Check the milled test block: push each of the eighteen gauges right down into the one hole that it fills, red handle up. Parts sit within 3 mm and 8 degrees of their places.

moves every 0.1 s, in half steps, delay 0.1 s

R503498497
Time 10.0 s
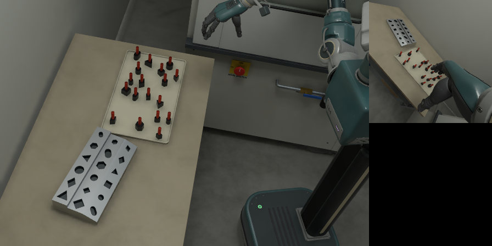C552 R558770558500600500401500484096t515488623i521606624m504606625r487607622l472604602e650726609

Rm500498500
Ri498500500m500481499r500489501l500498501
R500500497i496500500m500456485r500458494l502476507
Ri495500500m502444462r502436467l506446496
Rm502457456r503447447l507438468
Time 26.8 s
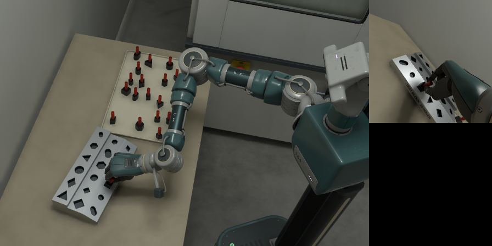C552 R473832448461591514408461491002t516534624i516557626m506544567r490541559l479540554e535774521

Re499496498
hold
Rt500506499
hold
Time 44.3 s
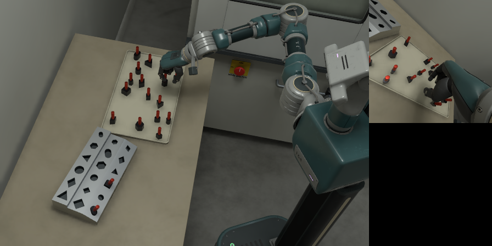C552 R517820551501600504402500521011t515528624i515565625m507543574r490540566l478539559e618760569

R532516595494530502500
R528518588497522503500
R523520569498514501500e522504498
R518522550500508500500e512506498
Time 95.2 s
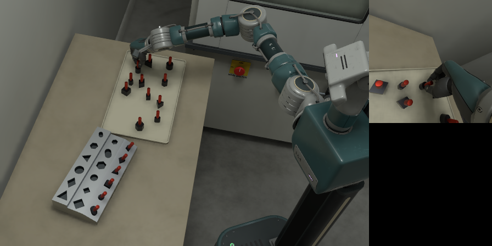C552 R486835583499600500433499574000t515536625i516559626m507544569r491540561l479539555e584762565

R501444486500496500500t501507498m500500498r499501499l500501499
R496434470500492500500
R492430450500486500500
R486438426500480500500r500501499
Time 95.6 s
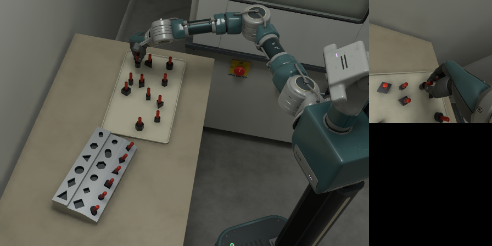C552 R486824579499600500430499571000t515536625i516559626m507544567r490541560l479541554e587762566

R482452406500472500500
R478466391499468498500
R478480388499466498500
R478490386500466500500
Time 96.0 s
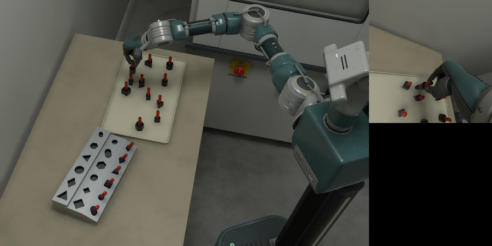C552 R481815559500600500417500556000t515536625i516559626m507544567r490541559l479541554e585761566

R478496386500466500500
R477500384500466500500
R477506384500466500500
R478506386498466501500
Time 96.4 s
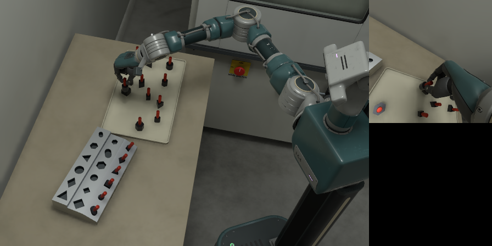C552 R476815536500600500406500534000t515536625i516559626m507544567r490541559l479541554e577760563

R478506386498466501500
R478506386500466500500
R478506386500466500500
R478506386498466501500
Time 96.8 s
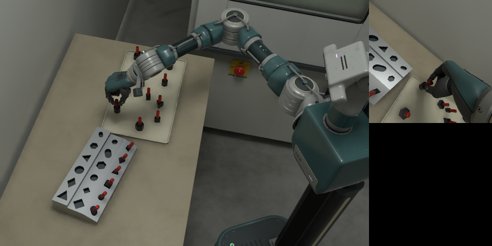C552 R471816512500600500401500510000t515536625i516559626m507544567r490541559l479541554e566760557

R478506386498466501500
R478506386500466500500
R477506387500466500500
R478506386500468500500
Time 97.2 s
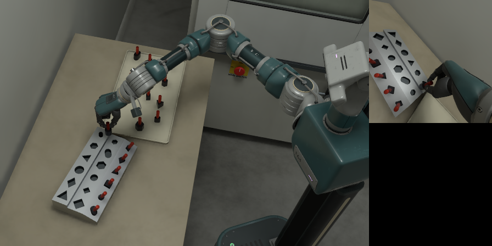C552 R466818489500600500401500486000t515536625i516559626m507544567r490541559l479541554e554761548

R478506386498468501500
R479508390498472501500
R481508402498478501500
R485506416498486501500
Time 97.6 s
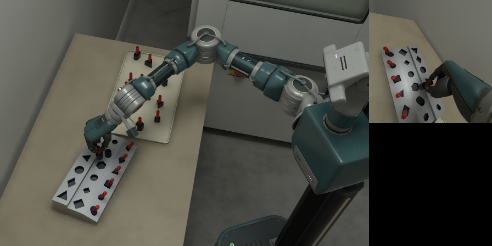C552 R461820466500600500406500465000t515536625i516559626m507544567r490541559l479541554e543762536

R489506434
R494510455500498500500
R498514478
R502512493
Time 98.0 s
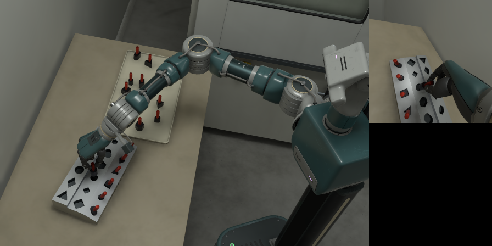C552 R458823454500600500408500460000t515536625i516559626m507544567r490541559l479541554e536764526

R502508499t502507498
hold
R502500499
hold
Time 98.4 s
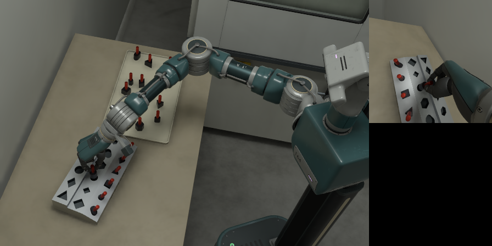C552 R458824454500600499408500461000t516536625i516559626m507544567r490541559l479541554e536765525

R504498499
hold
hold
hold
R504506502500492503500
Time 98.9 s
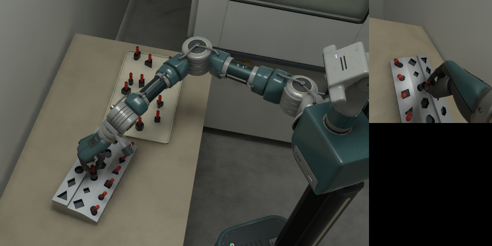C552 R458824454500600499408500461000t516536625i516559626m507544567r490541559l479541554e536765525

R504512502501486504500
R504514502
R503510500
R503510497
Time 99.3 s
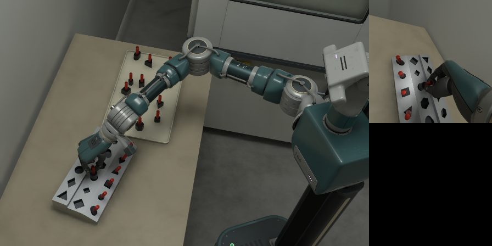C552 R458827454498600500411498455000t516536625i516559626m507544567r490541559l479541554e536766526

R503512497
R503512497
R503510500
hold
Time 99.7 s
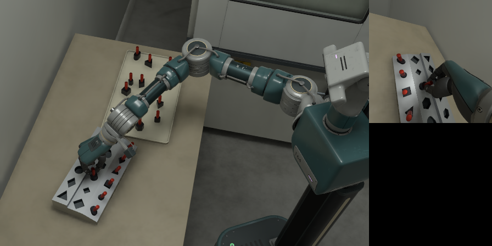C552 R458829454498600500411498455000t516536625i516559626m507544567r490541559l479541554e536767526

hold
hold
R502504499
R502510499
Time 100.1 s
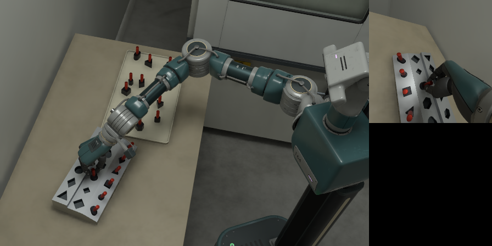C552 R458830454498600500411498455000t516536625i516559626m507544567r490541559l479541554e536768526

R503512497
R504506499
R503504500
hold
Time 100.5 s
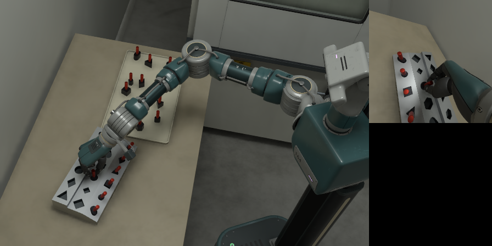C552 R458832454498600500411498455000t516536625i516558626m507544567r490541559l479541554e536769525

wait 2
Rt500504499i500497499
R503502500t500501500i500500501
Rt500499500i500501500
R503500500t500498500i500502500
Rt500498500i500502499
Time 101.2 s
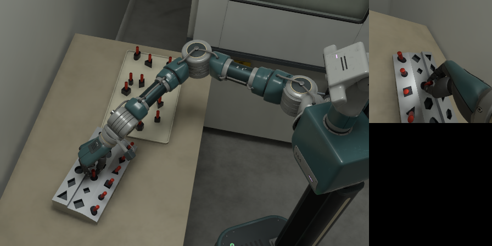C552 R458832454498600500411498455002t516535625i516560627m507544567r490541559l479541554e536769525

R504494499t500497500i500503500
R504486499t499494500i499505500m500500502r500500502l500500502
R504478499r500500503l500500503
R504462499t499497499r500500504
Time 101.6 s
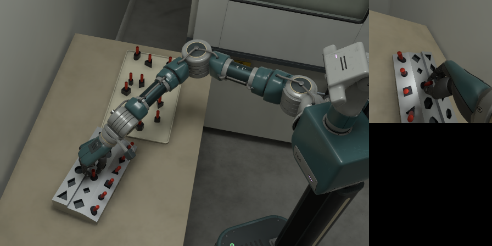C552 R458831454498600500411498455007t516531625i516562626m507544567r490541559l479541554e536768526

R504448502m500500502
R507444518500502500500r500500502l500500502
R509452539500506500500m499500502r500500502
R515464565500512500500m499500502e526478544
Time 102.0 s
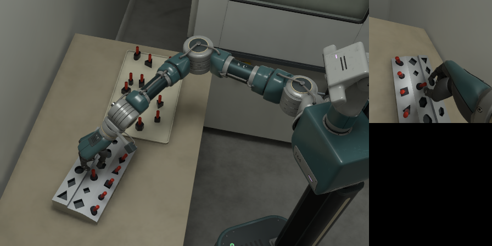C552 R458822456498600500410498456011t515529624i515565626m507544570r490541563l479541557e537765528

R519474586500520500500m500500502l500499501
R521484602500530500500m500500502r500499501
R522494609499536498500m500500502
R522502612500538497500m500500502r500499501l501499501
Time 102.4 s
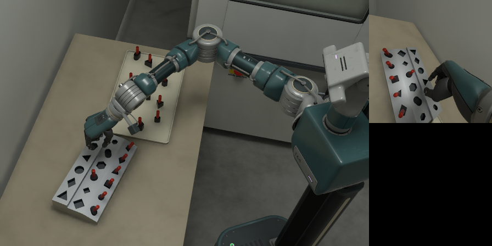C552 R461817473498600500405498468011t515529624i515566626m506544572r490541565l478540559e545762539

R522506612502540499500m500500502
R523508610502540499500
R523510610500540500500
R522512612500538500500
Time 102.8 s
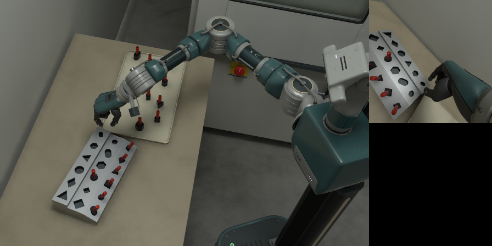C552 R466818496499600500400499496011t515529624i515566626m506543574r490540566l479539560e556762550

R522512612502538499500
R523512610502540499500
R523512610500540500500
R523512610500538500500
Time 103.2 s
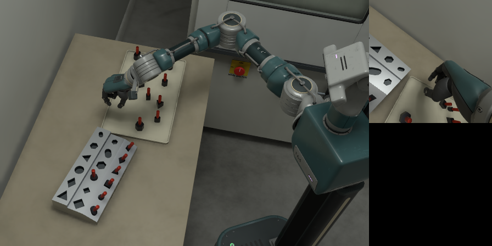C552 R470821519499600500403499524011t515529624i515566626m506543574r490540566l479539560e566762557

R523512610500536500500
R520514603500530500500
R518514591500522500500
R515512575502514499500
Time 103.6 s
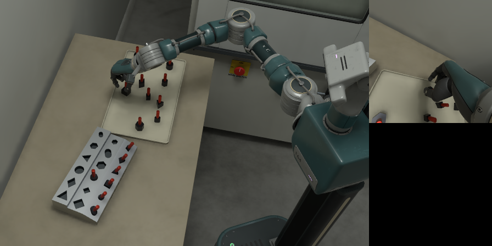C552 R474824542499600499412500548011t515529624i515566626m506543574r490540566l479539560e574762561

R513512557503508500500
R510512534
R506512516
R503510503
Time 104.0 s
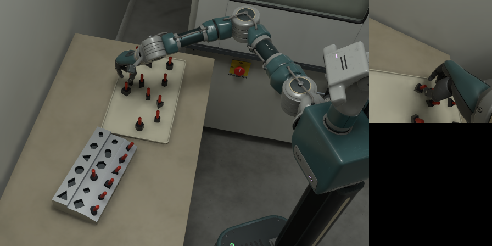C552 R476827555499600500416499554011t515529624i515566626m506543574r490540566l479539560e577762563

R502506499
R503502497
hold
hold
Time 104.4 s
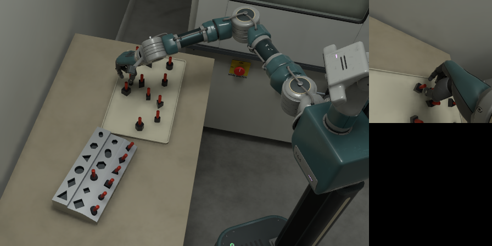C552 R476828555499600500416499554011t515529624i515566626m506543574r490540566l479539560e577762563

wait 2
R502510499
R504522499
R504532499
R503534500
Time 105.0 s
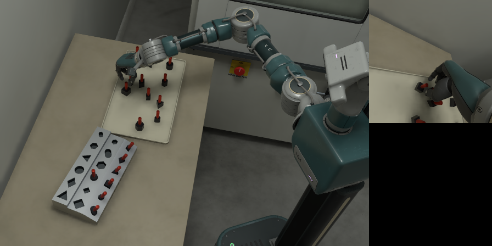C552 R477832555499600500416499554011t515529624i515566626m506543574r490540566l479539560e577762563

R502530499
R504520499
R503508497
hold
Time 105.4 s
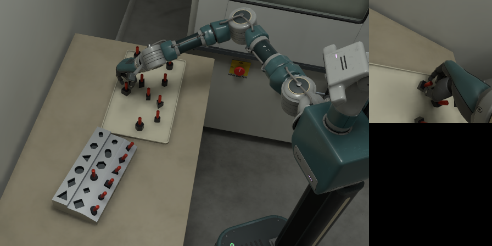C552 R477837555499600500416499554011t515529624i515566626m506543574r490540566l479539560e575763562

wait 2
Rt500504500i501493499
hold
Ri501493499
Rt500503500i500496500
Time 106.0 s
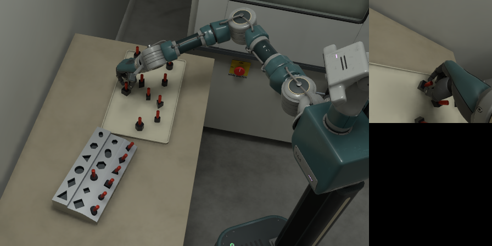C552 R477838555499600500416499554006t515531624i516561625m506543574r490540566l479539560e575763562

Rt500503500i500496500
Rt500503500i500501500
Rt499500500i500499500
Rt500504499i501495498m500500499r500500499l500500499
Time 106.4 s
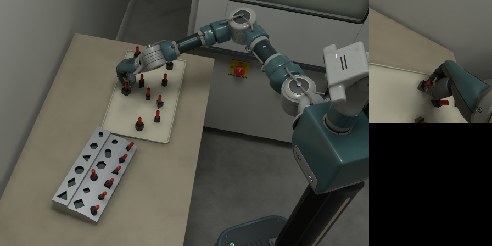C552 R477837555499600500416499554003t515534624i516559626m506544574r490540566l479539560e575763562

Rt500506498i501491497m500500497r500500497l500500497
Rt501506498
R502496499t501507498i501493498m500500497r500500497
R503490497m500500497r500500497l501501497
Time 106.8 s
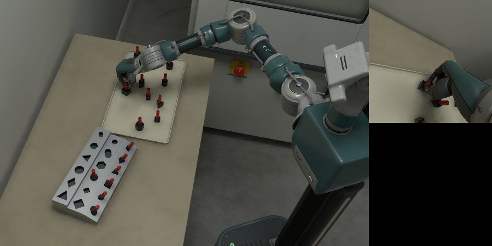C552 R477838555499600500416499554001t515534624i516557625m506544572r490540563l479539557e575763562

R503480497m500500497
R503470497m500500497r500500497
R501462492498498501500m500500497r500501497l500500498
R498452478
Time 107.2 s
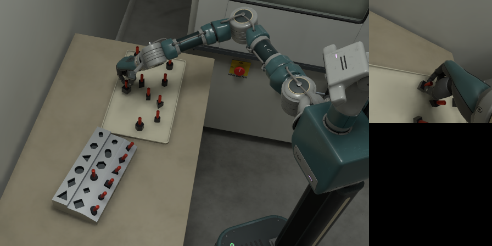C552 R477834555499600500416499554001t515534624i516557625m507544568r491540560l479540554e576762562

R493448457500494500500m500500497l500501498
R488448429500488500500
R483456410500482500500m500501498r499501499l500501499
R480464397500476500500e460498483
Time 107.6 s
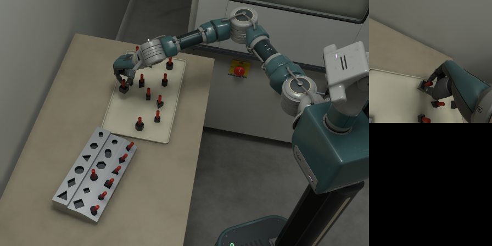C552 R474824545499600500412499548002t515534624i516557625m507544565r491541558l479541552e575762562

R478472391500474500500e457496479
R479478390500472500500e451498475
R481484389500472500500e450500471
R479484390500472500500
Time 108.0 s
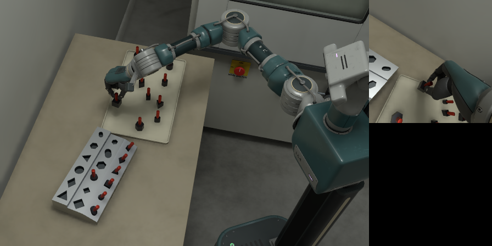C552 R469819523499600500405499531002t515534624i516557625m507545565r490542558l479541552e567762558

R478484388500472500500
R478486388500472500500
R478488388500472500500
R479488390498472501500
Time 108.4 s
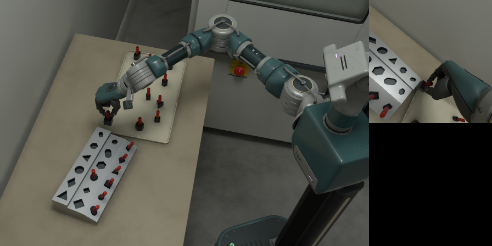C552 R464816500499600500401499511002t515534624i516557625m507545565r490542558l479541552e556762550

R479488390498472501500e447494448
R479488390500472500500
R478486388500472500500
R480488387498472501500
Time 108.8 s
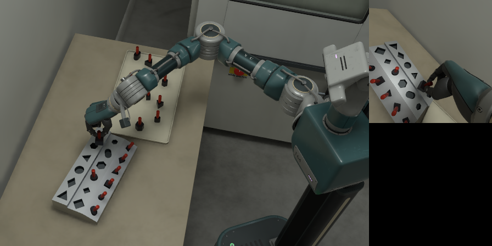C552 R459814477500600500400500491002t515534624i516557625m507545565r490542558l479541552e545761539

R479490390500472503500
R479494390501472502500
R479498390500474500500e458500421
R481504389498474501500
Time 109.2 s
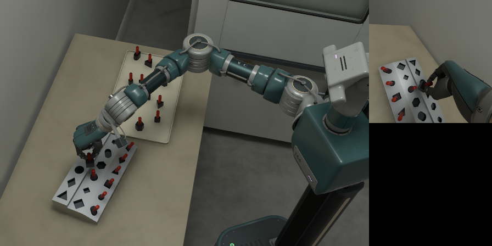C552 R454813454500600500404500471002t515534624i516557625m507545565r490542558l479541552e536762525

R480510397498476501500
R485520409500482500500
R490530431501490502500
R494536455500496503500
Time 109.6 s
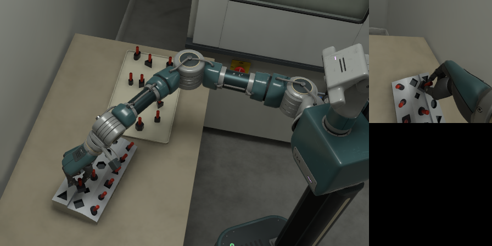C552 R450817434500600500410500457002t515534624i516557625m507545565r490542558l479541552e529763508

R497534477
R501526492
R503516497
R503508500
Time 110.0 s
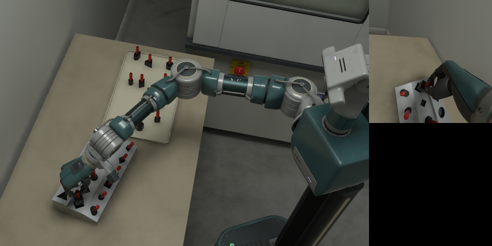C552 R449823430499600500410499456002t515534624i516557625m507545565r490542558l479541552e527767502

R503504500
hold
hold
hold
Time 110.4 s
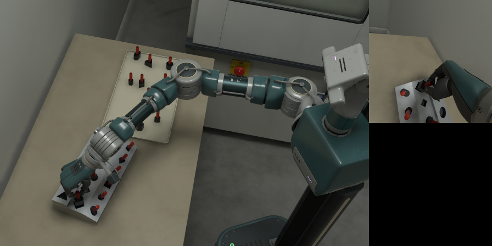C552 R449825430499600500410499456002t515534624i516557625m507545565r490542558l479541552e527768502

hold
hold
R500504497500496500500e501500492
R500510497500494500500e500502490
R502512496500494500500
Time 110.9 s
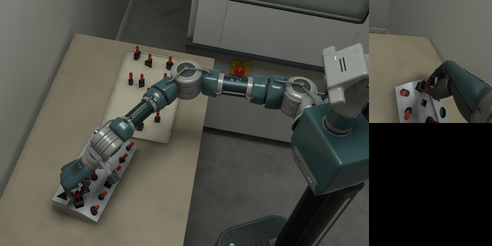C552 R448825430499600500410499456002t515534624i516557625m507545565r490542558l479541552e527768502

R504514499
R502508499
R503510500
R503510497
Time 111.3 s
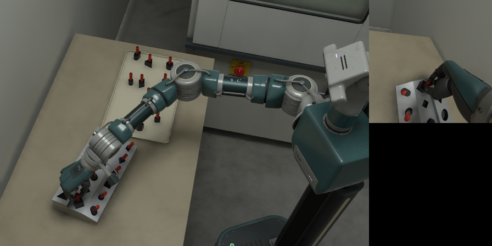C552 R448828430499600500412499453002t515534624i516557625m507545565r490542558l479541552e527769501

R504510499
hold
hold
hold
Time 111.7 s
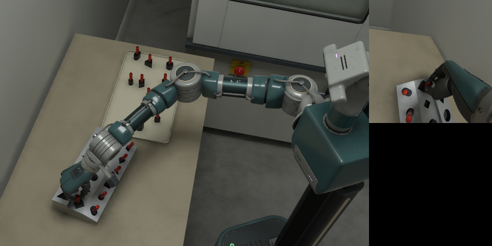C552 R448830429499600499412499453002t515534624i516557625m507545565r490542558l479541552e528770501

hold
R503504497
R502510499
R503510497
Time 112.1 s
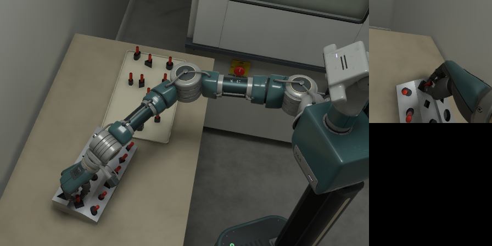C552 R448830430499600499412499453002t515534624i516557625m507545565r490542558l479541552e528770501

R503506500
R504502499t502507498i501495499r500501500
hold
hold
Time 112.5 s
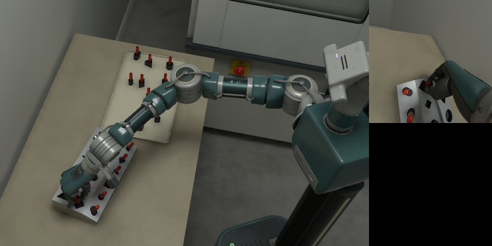C552 R448832430499600499412499453002t516534624i516557625m507545565r490542558l479541552e528771500

hold
Rt501505499i501496499
R502500499t500502500i500499500
Rt500499500i500501500
Rt500499500
R504498499t500498500i499502500
R504494499t500498500i499503500
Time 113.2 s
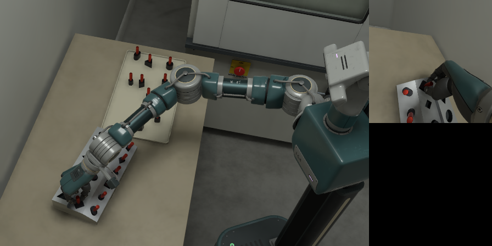C552 R448832429499600499412499453004t516532624i516558626m507545565r490542558l479541552e528771500

R503486500t500495500i499507500m500500502r500499501l500500501
R503476500t500496500m500498504r500500502
R503462500t500498500m500499503r500497504l500498505
R505452503m500498505r500499506
